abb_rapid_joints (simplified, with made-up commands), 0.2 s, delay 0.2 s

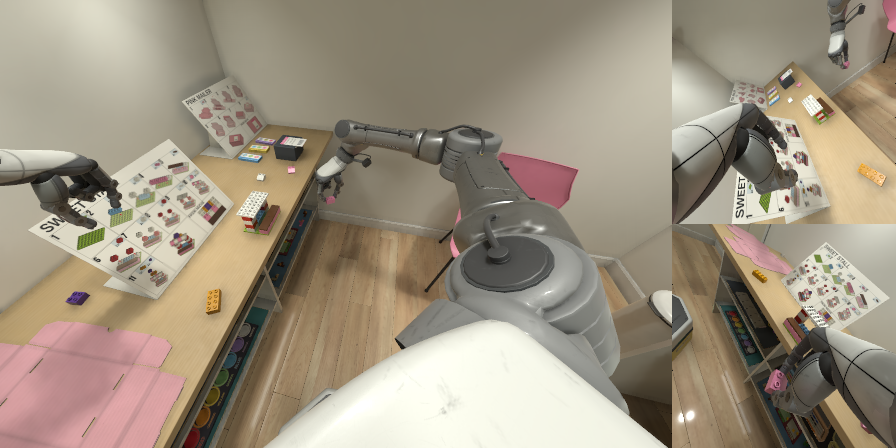R joints 52 67 -55 78 116 -64 -64, 660 -411 83, 0 0 -100, 28 96 0, 14, tips 15 28 134, 18 70 135, 7 48 68, -11 47 60. L joints 79 64 -60 124 75 -67 35, 617 119 341, 7 6 -100, -71 70 -1, 21, tips 14 -25 134, 17 -77 136, 7 -47 80, -11 -43 71. Torso joints 714. Base. Head -36 47. Camera 121 -48 632, 55 -40 -73, -59 -81 0
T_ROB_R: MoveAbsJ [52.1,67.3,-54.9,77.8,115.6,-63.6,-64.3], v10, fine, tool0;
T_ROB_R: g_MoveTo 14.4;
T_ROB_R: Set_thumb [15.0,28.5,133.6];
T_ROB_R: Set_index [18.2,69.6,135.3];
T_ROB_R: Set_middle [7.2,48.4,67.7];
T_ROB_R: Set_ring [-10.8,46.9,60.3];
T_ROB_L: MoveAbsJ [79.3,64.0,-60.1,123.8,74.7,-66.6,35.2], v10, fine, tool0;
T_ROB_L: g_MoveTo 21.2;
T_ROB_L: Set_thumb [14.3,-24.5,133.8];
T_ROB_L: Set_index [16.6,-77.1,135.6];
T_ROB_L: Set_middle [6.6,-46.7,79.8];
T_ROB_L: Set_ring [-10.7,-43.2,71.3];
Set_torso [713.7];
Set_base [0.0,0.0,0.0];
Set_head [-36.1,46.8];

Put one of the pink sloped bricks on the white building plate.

T_ROB_R: MoveAbsJ [53.4,66.2,-55.7,78.5,113.6,-61.1,-58.8], v80, fine, tool0;
T_ROB_R: g_MoveTo 0.4;
T_ROB_R: Set_thumb [21.0,56.5,123.6];
T_ROB_R: Set_index [21.4,42.1,124.0];
T_ROB_R: Set_middle [7.2,47.9,68.1];
T_ROB_R: Set_ring [-10.8,46.3,60.6];
T_ROB_L: g_MoveTo 20.9;
T_ROB_L: Set_thumb [14.8,-24.5,133.8];
T_ROB_L: Set_index [16.4,-76.8,135.6];
T_ROB_L: Set_middle [6.6,-46.6,80.5];
T_ROB_L: Set_ring [-10.7,-43.2,71.4];
Set_base [0.2,-0.1,0.0];
Set_head [-36.0,46.7];
